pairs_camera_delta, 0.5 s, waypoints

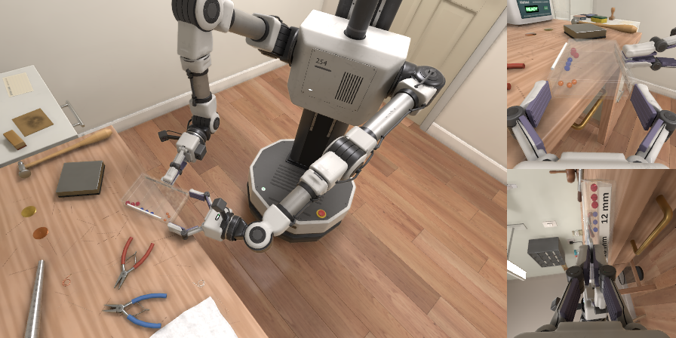R -225 26 804, -37 79 -49, -4 51 86, 3. L -191 102 769, -93 -29 21, 36 -71 61, 96. Camera 694, 10 -62 -78

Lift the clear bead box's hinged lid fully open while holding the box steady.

R: position x=+1 y=+2 z=+2 rotation rx=+0.6 ry=+0.6 rz=+0.2 grip=-3 | L: position x=-1 y=+0 z=+0 rotation rx=+0.0 ry=-0.1 rz=-0.1
